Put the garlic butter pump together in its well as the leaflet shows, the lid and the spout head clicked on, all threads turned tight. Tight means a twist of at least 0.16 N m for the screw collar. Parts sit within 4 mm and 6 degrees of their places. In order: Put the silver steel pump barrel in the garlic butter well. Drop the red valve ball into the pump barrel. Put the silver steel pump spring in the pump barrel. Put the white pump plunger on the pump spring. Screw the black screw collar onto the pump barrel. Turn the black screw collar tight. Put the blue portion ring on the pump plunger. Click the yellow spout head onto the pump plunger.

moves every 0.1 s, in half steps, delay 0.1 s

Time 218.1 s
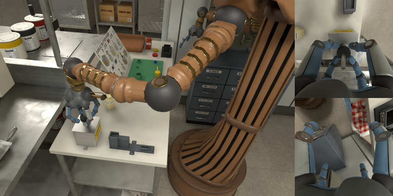C540 R602705664492600505476493597196t500390679i609500679m500609679r391500679e704650622 L430688434500600500566500425053t500536679i536500679m501463679r464500678e514600375

L504498500500402500500
L502498500500404500500e502522506
L504498500500404500500
L502496502500404500500
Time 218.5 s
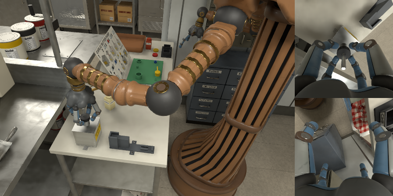C540 R602705664492600505476493597196t500390679i609500679m500609679r391500679e704650622 L430688434500600500599500489053t500536679i536500679m501463679r464500678e515605376

L502498502500402500500e501526510
L502498500500402500500
L504500500500404500500e503528510
L502500502500404500500
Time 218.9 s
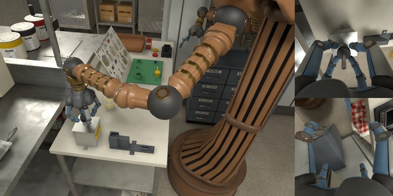C540 R602705664492600505476493597196t500390679i609500679m500609679r391500679e704650622 L430688434500600500581500559053t500536679i536500679m501463679r464500678e517611377

L502498500498404500500e503528512
L502498500498404500500
L502498500498404502500e503530514
L502498502500402502500
